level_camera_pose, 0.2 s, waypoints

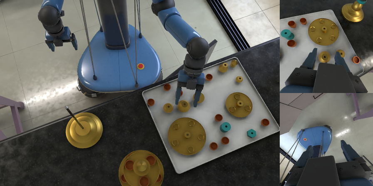R -343 1062 646, 0 100 0, -100 0 -8, 94. L 184 992 355, -10 76 -64, -99 -1 15, 61. Base. Camera 1062, 0 93 37, 100 0 0
R414765411500600500400500492094 L546748339490576436401499515061 B500500500

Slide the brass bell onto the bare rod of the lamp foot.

R414766411 L546749339492576436401500513061
